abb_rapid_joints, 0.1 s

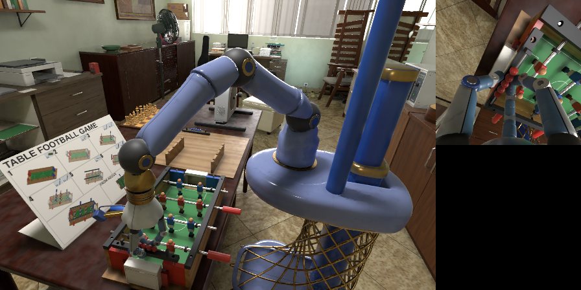R joints -45 52 14 73 -11 53 148, 404 476 114, 0 7 -100, 4 -100 -7, 8, tips 0 -17 146, 6 8 143, -6 8 143. Torso joints 537. Base. Camera 131 840 620, 23 -86 -45, -96 -27 3
MoveAbsJ [-44.8,52.4,14.4,73.0,-11.4,53.0,147.9], vmax, fine, tool0;
g_MoveTo 8.4;
Set_thumb [0.0,-17.0,146.2];
Set_index [6.1,7.6,142.7];
Set_middle [-6.0,7.6,142.6];
Set_torso [536.9];
Set_base [0.0,0.0,0.0];

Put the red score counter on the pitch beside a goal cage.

MoveAbsJ [-44.2,52.1,14.6,74.8,-11.3,50.5,147.2], vmax, fine, tool0;
g_MoveTo 0.2;
Set_thumb [0.0,-1.0,138.4];
Set_index [-4.6,-2.5,134.7];
Set_middle [4.6,-2.5,134.6];
